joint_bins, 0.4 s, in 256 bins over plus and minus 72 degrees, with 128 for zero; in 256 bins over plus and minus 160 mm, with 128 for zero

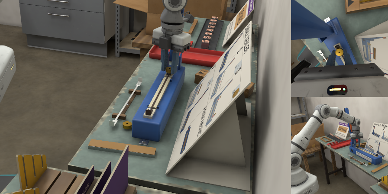R joints 7 45 76 0 59 -56, 701 -77 87, -1 0 -100, 76 -65 -1, 25. Torso joints 443. Base. Camera 506 -1198 592, 10 88 -47, 100 -9 4

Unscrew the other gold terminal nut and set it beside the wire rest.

128 129 125 128 130 37 46 128 128 128 128
